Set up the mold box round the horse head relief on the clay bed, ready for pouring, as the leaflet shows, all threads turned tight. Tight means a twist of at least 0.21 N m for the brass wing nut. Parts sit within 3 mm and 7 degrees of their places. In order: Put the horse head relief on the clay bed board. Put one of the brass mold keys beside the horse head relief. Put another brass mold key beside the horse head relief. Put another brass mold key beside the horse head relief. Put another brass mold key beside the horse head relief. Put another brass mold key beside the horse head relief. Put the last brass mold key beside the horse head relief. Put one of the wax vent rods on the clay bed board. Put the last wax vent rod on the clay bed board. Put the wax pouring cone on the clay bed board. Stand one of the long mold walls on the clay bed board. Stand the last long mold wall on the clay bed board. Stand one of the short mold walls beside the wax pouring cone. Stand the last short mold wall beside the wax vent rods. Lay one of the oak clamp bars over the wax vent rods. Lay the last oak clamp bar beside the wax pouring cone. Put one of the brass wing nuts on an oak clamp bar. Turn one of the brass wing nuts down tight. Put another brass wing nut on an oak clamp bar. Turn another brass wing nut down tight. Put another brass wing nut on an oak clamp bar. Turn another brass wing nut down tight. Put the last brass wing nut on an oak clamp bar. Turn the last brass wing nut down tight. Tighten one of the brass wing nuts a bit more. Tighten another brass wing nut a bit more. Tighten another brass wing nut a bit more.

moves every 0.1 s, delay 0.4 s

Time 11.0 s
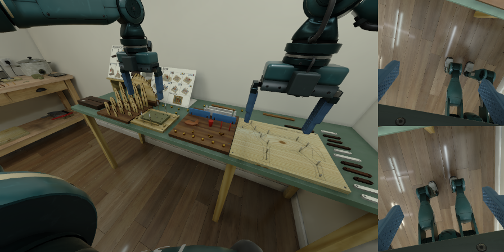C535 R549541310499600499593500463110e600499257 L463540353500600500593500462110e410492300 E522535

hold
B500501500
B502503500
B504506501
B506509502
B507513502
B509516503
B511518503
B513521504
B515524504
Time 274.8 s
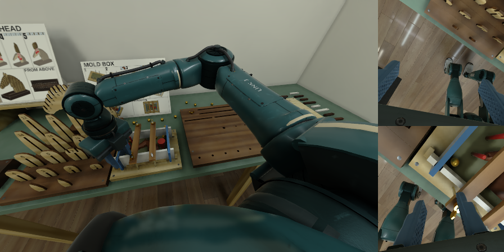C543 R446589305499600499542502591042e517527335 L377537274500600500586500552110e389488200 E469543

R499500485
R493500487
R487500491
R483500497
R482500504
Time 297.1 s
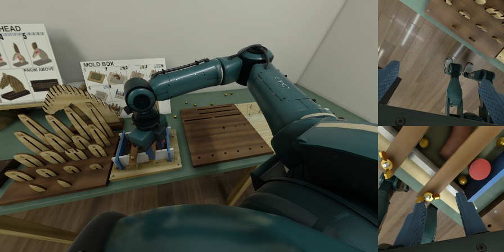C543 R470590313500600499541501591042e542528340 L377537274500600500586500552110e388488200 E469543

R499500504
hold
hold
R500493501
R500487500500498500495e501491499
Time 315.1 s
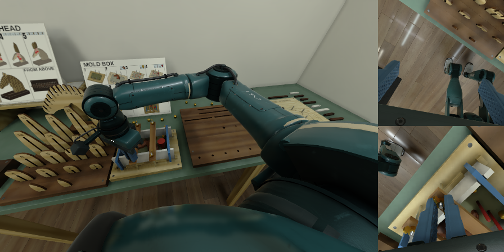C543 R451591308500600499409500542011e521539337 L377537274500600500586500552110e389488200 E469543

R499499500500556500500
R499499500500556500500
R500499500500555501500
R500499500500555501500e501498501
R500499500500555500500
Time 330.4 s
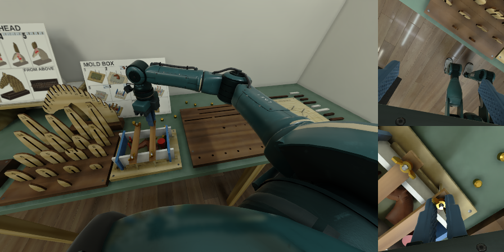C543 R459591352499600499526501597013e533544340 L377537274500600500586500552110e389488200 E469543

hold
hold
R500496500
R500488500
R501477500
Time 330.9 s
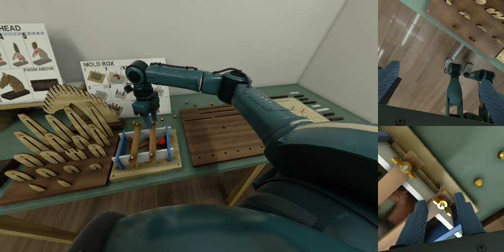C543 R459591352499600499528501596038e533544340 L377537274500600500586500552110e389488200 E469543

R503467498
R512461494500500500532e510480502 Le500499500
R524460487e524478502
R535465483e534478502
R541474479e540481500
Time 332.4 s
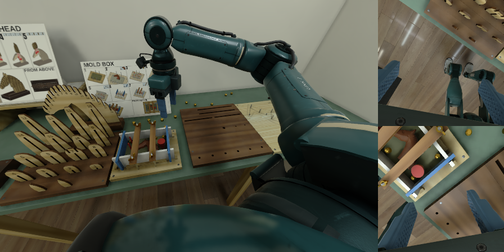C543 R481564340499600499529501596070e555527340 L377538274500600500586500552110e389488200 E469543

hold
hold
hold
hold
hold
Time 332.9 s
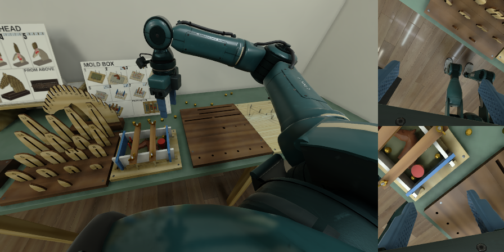C543 R481564340499600499528501596070e555527340 L377538274500600500586500552110e389488200 E469543

hold
hold
hold
hold
hold
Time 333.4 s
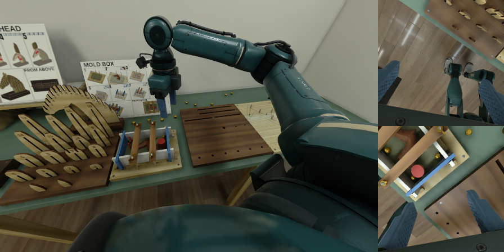C543 R481564340499600499528501596070e555527340 L377538274500600500586500552110e389488200 E469543

done
